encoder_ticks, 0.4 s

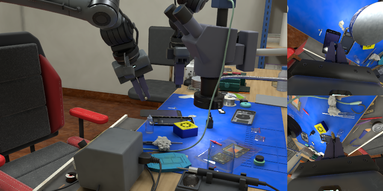R joints 28 49 -53 103 -61 -18 -22, 399 -166 895, 8 45 -89, -62 -68 -40, 7. L joints 68 24 -106 101 -69 -25 29, 358 87 881, 0 0 -100, 69 -72 0, 9. Torso joints 550. Base. Camera 946 -873 1160, -59 76 -29, 79 62 2
2362,2607,1450,3224,1354,1838,1792,7,2822,2319,846,3201,1261,1768,2383,9,550,0,0,2048

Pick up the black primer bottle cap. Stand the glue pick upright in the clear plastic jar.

2433,2623,1449,3183,1448,1823,1491,0,2882,2458,832,3348,1241,1785,2838,0,550,0,0,2048
